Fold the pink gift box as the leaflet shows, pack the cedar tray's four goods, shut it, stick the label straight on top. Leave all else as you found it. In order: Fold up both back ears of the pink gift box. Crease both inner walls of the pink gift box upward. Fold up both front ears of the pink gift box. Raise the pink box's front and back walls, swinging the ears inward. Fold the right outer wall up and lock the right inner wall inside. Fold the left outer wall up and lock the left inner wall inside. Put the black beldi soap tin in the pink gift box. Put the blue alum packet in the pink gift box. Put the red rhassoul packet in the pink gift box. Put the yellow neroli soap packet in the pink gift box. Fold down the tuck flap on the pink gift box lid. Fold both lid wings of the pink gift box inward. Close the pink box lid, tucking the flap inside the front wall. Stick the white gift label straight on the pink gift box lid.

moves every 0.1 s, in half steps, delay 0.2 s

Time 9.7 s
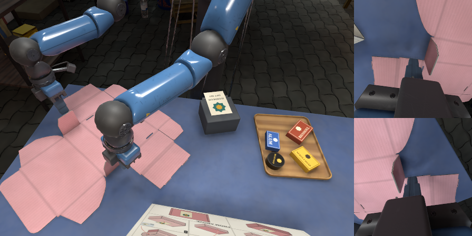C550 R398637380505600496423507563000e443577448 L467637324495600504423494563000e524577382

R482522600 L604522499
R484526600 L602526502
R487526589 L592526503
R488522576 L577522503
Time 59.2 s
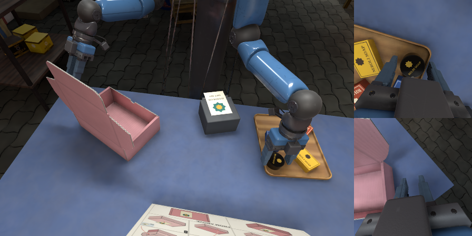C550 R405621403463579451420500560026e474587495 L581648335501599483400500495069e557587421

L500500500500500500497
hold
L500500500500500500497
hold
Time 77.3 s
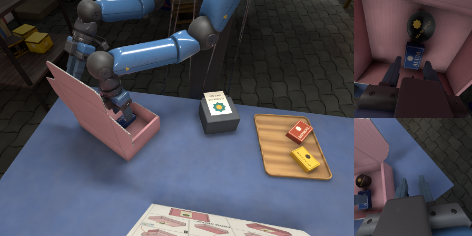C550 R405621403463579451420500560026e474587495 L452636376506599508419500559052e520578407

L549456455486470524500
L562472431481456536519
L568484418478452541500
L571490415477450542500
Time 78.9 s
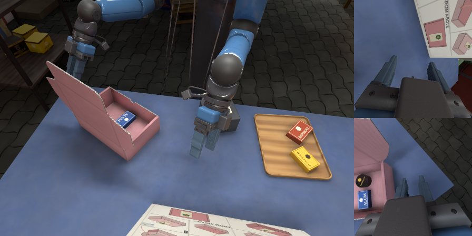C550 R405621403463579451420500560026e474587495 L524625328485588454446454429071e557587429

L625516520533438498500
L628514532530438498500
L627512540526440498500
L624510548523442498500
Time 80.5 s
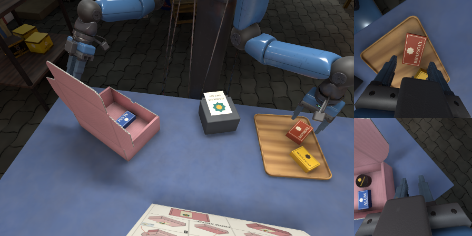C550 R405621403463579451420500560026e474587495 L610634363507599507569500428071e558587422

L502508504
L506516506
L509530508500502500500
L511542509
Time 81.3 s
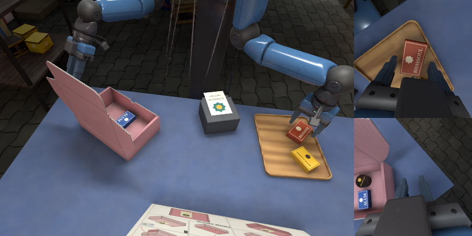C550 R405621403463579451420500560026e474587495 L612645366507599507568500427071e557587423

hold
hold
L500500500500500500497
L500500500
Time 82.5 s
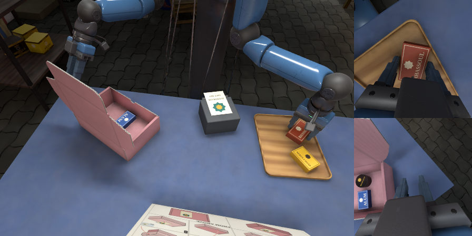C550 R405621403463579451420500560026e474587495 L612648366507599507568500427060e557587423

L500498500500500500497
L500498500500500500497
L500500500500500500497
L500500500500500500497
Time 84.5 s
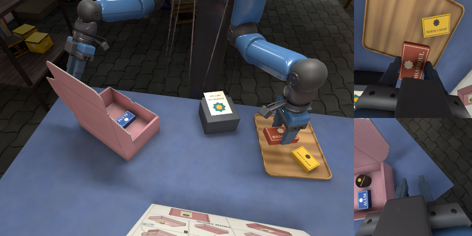C550 R405621403463579451420500560026e474587495 L576628346512599496497497400054e555588425

L380480490493568500500
L379478499493566500500
L375478508494566501500
L375480516494566501500
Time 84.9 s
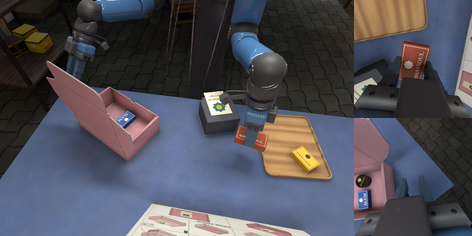C550 R405621403463579451420500560026e474587495 L549624342509599486448493415054e556587426

L376480521494566501500
L376482524494566501500
L377484527496568499500
L376488528496568499500
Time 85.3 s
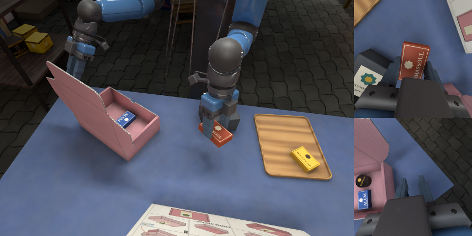C550 R405621403463579451420500560026e474587495 L522619346501598479413490451054e555588425

L376492531499566497500
L377496534502566497500
L379502538504568493500
L383508540507566490500
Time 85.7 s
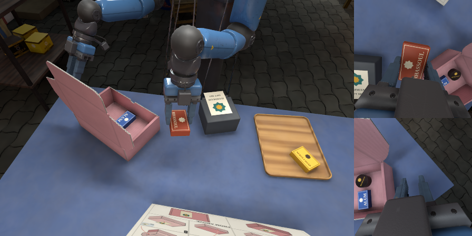C550 R405621403463579451420500560026e474587495 L494617352492597479400492500054e549587418

L391518538508562488500
L403528532509554489500
L431534517507538493500
L460534502505520496500
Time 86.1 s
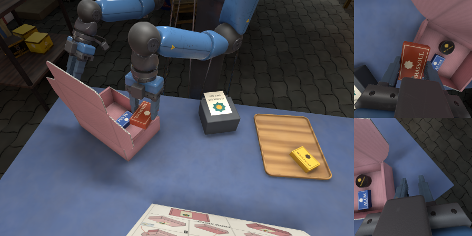C550 R405621403463579451420500560026e474587495 L469620360493599488412499547054e535584411

L482520498501508498500
hold
hold
hold
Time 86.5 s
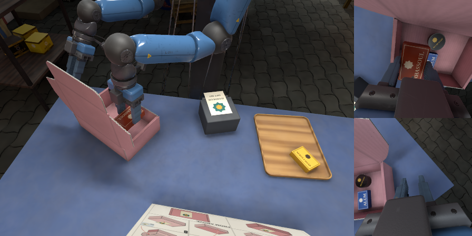C550 R405621403463579451420500560026e474587495 L461626361495600492419501559054e531583409

L500508500
L500518500
L503534499502502501500
L503546499
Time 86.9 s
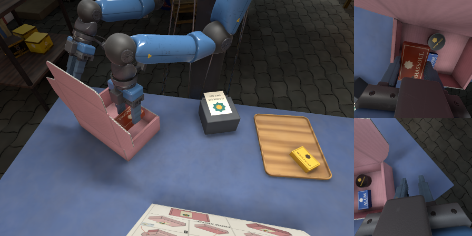C550 R405621403463579451420500560026e474587495 L461627361494599492419500559054e531583409

L503558502500502500500
L501564503
L499558502
L500546500
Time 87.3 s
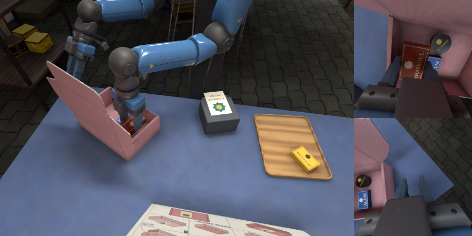C550 R405621403463579451420500560026e474587495 L462639361494600492420500560054e532583410

L500532500
L500518500500500500509
L500508500
hold
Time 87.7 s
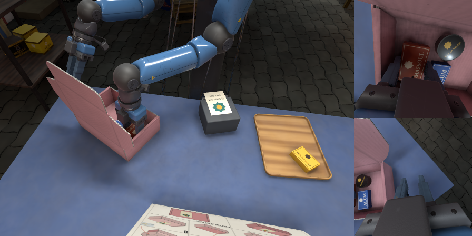C550 R405621403463579451420500560026e474587495 L462648361494600492420500560054e532583409

hold
hold
hold
hold
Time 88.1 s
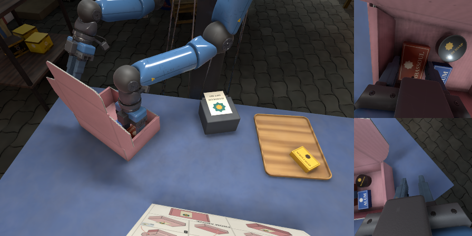C550 R405621403463579451420500560026e474587495 L462649361494600492420500560063e532583409

hold
L500476500
L500452500
L500430500
L504414501
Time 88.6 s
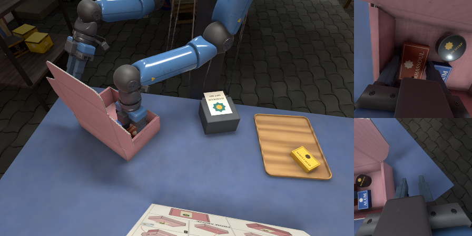C550 R405621403463579451420500560026e474587495 L462645361494600492420500560063e532583410

L517420499500496500500
L537438498500492500500
L571460487500486500500
L601478473500480500506
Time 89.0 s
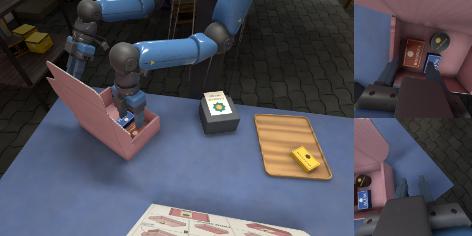C550 R405621403463579451420500560026e474587495 L464628361494599492419500558063e534584410

L617492465500476500500
L622502461500474500500
L622508461499472497500
L622508461499472497500
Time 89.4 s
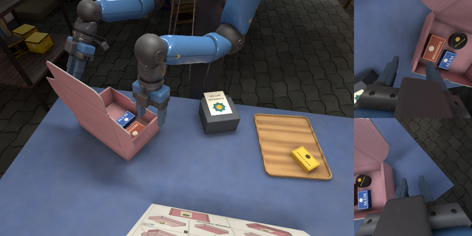C550 R405621403463579451420500560026e474587495 L487624355494599491411499545069e547587415

L621510462498474499500
L621510465498474499500
L624512469499472497500
L624514472501472498500
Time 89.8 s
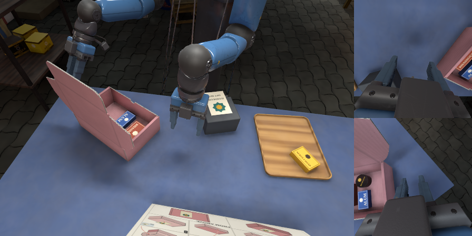C550 R405621403463579451420500560026e474587495 L514625347496599490403499526069e554587421

L625514477501472498500
L626516483499472497500
L628516488499472497500
L626514490501472498500
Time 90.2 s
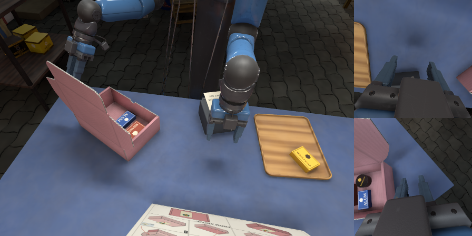C550 R405621403463579451420500560026e474587495 L541628342499599490400499505069e555588425

L628510488501472498500
L629506487499472497500
L629504487499470497500
L626502487499472497500
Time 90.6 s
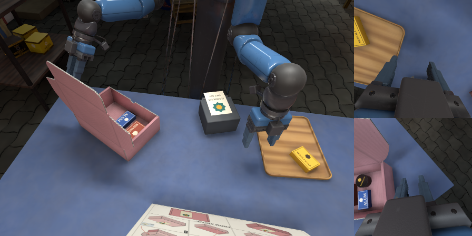C550 R405621403463579451420500560026e474587495 L569630340501600490401499483069e556587422

L620506488501474498500
L611510487501476498500
L583516490499482497500
L552520494498488499500
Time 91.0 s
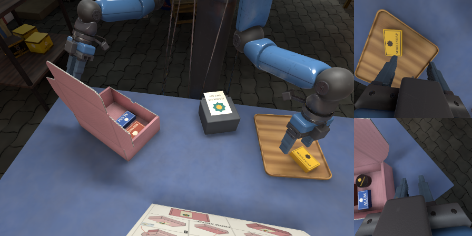C550 R405621403463579451420500560026e474587495 L596631337503600491407500464069e562587413

L526514498
hold
hold
hold
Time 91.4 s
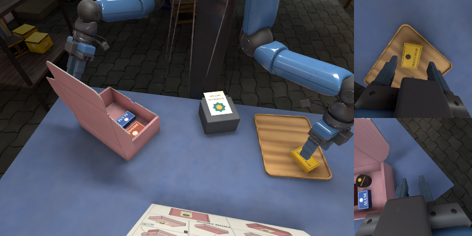C550 R405621403463579451420500560026e474587495 L606635336504599491410499457069e564586410

L502508501
L502518501
L501534503
L499548504
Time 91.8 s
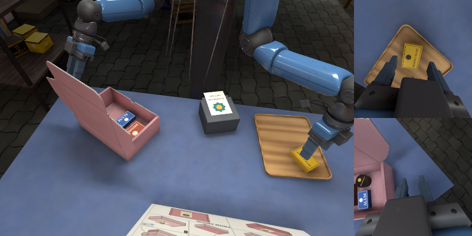C550 R405621403463579451420500560026e474587495 L606636336504599491410500457069e564586411

L499548504
L501542503
L502530501
L500520500
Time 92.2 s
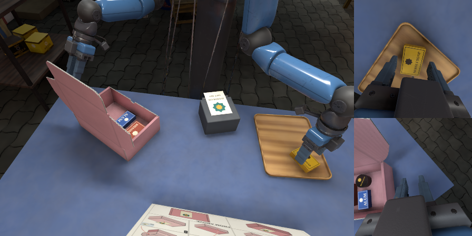C550 R405621403463579451420500560026e474587495 L606646337504599491410500457069e563586412

L500510500
hold
hold
L500500500500500500497
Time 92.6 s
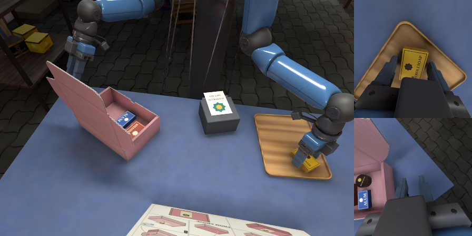C550 R405621403463579451420500560026e474587495 L606650337504599491410500457069e563586412

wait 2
L500498500
L500498500500500500497
L499500502500500500497
hold
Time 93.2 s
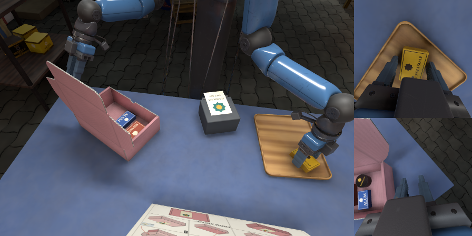C550 R405621403463579451420500560026e474587495 L606650337504599491410500457066e563586411

L500500500500500500497
hold
L500498500500500500497
hold
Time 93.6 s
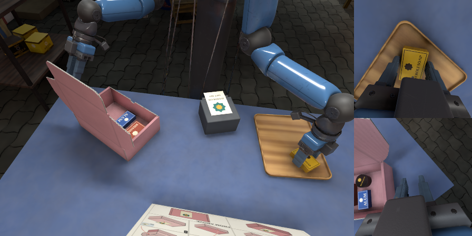C550 R405621403463579451420500560026e474587495 L606650337504599491410500457060e563586412

L500500500500500500497
hold
L500500500500500500497
hold
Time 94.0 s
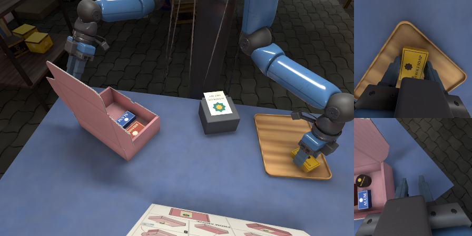C550 R405621403463579451420500560026e474587495 L606650337504599491410500457054e563586412

L500500500500500500497
hold
L500498500500500500497
hold
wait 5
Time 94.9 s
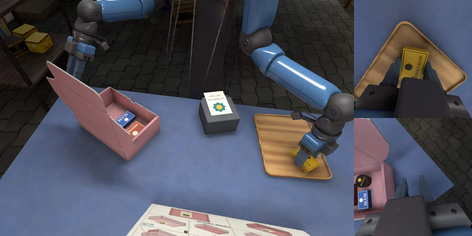C550 R405621403463579451420500560026e474587495 L606650337504599491410500457050e563586411

hold
L500498500
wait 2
L500476500
L494452501
L472438503500506500500
L443434503500512500500
L410446505500518500500
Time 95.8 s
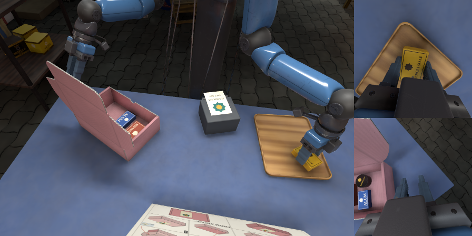C550 R405621403463579451420500560026e474587495 L605643337504599491410500457050e562586413

L386464509500522500500
L376474509500524500500
L375478508499524502500
L374480510499524502500
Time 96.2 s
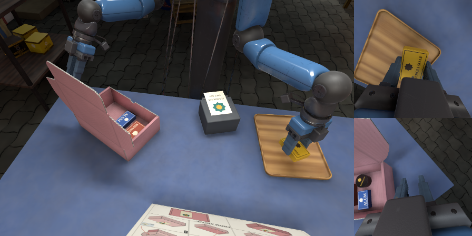C550 R405621403463579451420500560026e474587495 L584632338504599490404501471050e557587420

L373480514499524502500
L375480518499524502500
L375480518498524503500
L376478521498524503500
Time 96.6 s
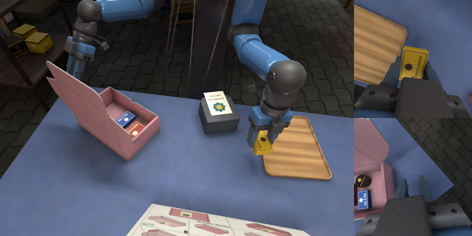C550 R405621403463579451420500560026e474587495 L556627341502599488401501489050e556587426

L375476526495524504500
L375474530495522504500
L377476534497520505500
L378478537496522507500
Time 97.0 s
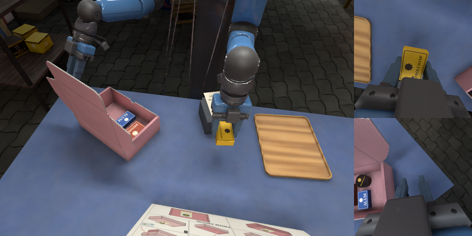C550 R405621403463579451420500560026e474587495 L528622346499599485400500507050e556588426

L378480539496522507500
L379484542499520504500
L378488547501522503500
L380494550502522501500
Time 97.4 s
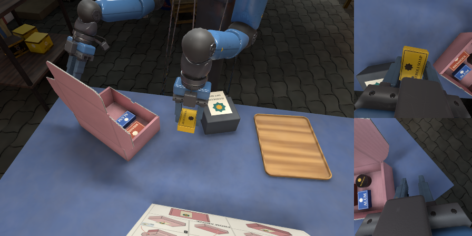C550 R405621403463579451420500560026e474587495 L502618354493598483403497523050e552587421

L381498553504522501500
L383502554504522501500
L384506555504522498500
L383508557505520496500
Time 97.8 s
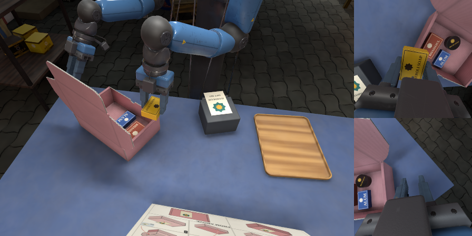C550 R405621403463579451420500560026e474587495 L475617365491599486408497539050e541586415

L385510558503520495500
L391516553503520495500
L399522544502518497500
L425528527501514498500
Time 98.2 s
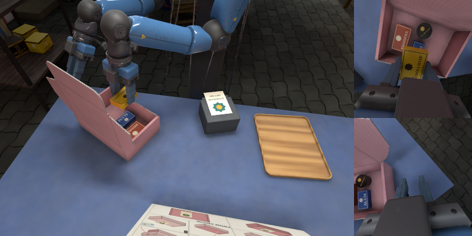C550 R405621403463579451420500560026e474587495 L450619378493599490415499553050e524581412

L455528511503508499500
L479518503
hold
hold
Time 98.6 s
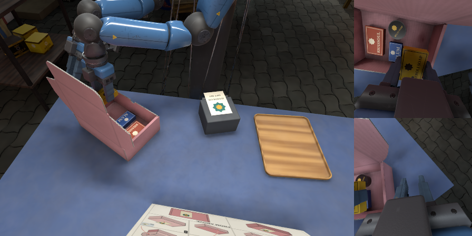C550 R404621403463579451420500560026e474587495 L436625382494600492420500560050e515577412

hold
L498506499
L497518498
L497534498
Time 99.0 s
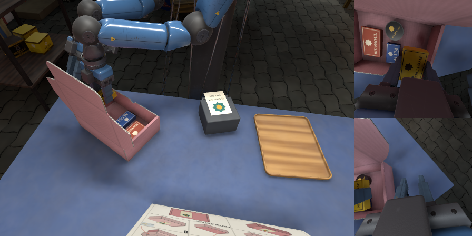C550 R405621403463579451420500560026e474587495 L436626382494600492420500560050e515577411

L499548497500498500500
L501560498
L500566500
L499560502499500502500
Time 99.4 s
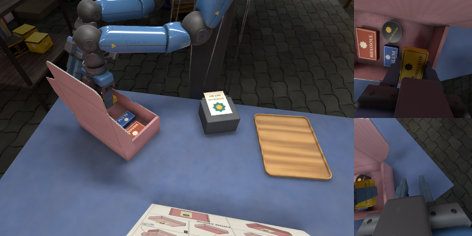C550 R405621403463579451420500560026e474587495 L435635382494600492419500559050e515577411

L499550502
L502534501
L502520501500500500510
L502508501500500500509
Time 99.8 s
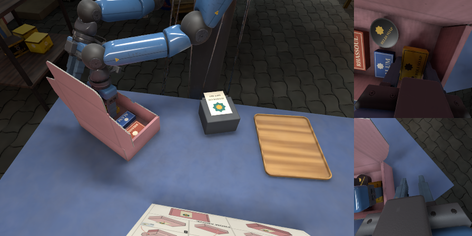C550 R405621403463579451420500560026e474587495 L435648382494599492419500559050e514576411

L500500500
hold
hold
hold
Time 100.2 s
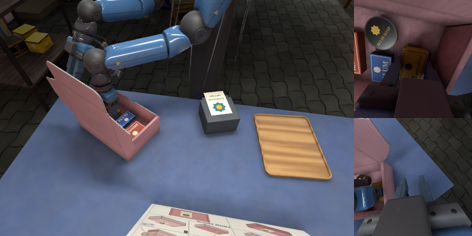C550 R405621403463579451420500560026e474587495 L435649382494599492419500559060e514576411

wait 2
R483496503501510498518 L500476500
R465494506502524497500 L500450500
R447488504502536489500 L500424500
R438482500500544481500 L504408498
